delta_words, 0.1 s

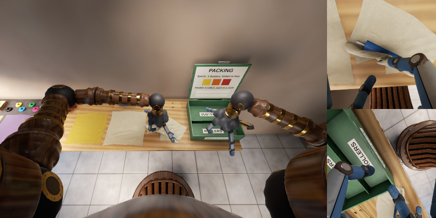R 314 683 309, 0 100 0, -97 0 -26, 49, tips 0 -34 179, 146 0 157, 0 34 179, -143 0 160. L -35 782 382, 0 100 0, 76 0 65, 44, tips 0 32 179, 146 0 157, 0 -32 179, -145 0 158. Base. Head 0 56. Camera 873, 0 83 56, 100 0 0

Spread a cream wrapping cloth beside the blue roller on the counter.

R right 0 close 1t500500500i500500500m500500500r496500496 L left 2 down 2 near 2 cw 7 close 5t500499500i499500500m500501500r499500499 B500500500
